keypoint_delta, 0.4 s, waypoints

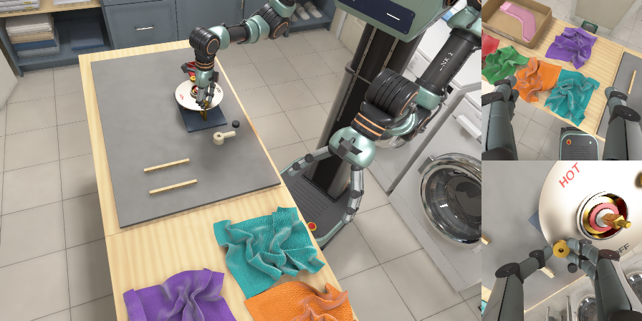R -66 818 914, 0 100 0, 30 0 95, 19, tips 0 -22 145, 12 15 147, -12 14 147. L 207 584 394, -42 82 -40, -69 0 72, 126, tips 0 75 145, 12 -74 147, -12 -74 147. Base. Camera 933, 6 78 62, 100 -7 0

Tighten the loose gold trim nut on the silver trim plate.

R500498500541500491459500509t500496501i500512499m500510499 L500500500 B500500500
